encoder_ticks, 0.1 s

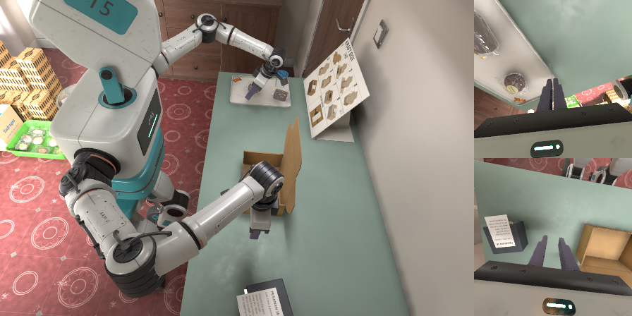R joints 118 44 -110 94 -71 89 -135, 482 -241 163, 0 0 -100, -3 100 0, 30. L joints 108 53 -124 70 -76 100 -7, 437 470 64, -38 15 -91, -34 -94 -1, 4. Torso joints 332. Base. Camera 418 -590 927, -1 62 -78, 100 8 5
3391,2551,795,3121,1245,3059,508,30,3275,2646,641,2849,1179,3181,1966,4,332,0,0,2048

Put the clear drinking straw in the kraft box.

3391,2552,795,3122,1245,3059,509,30,3290,2612,659,2956,1143,3176,1904,0,332,0,0,2048
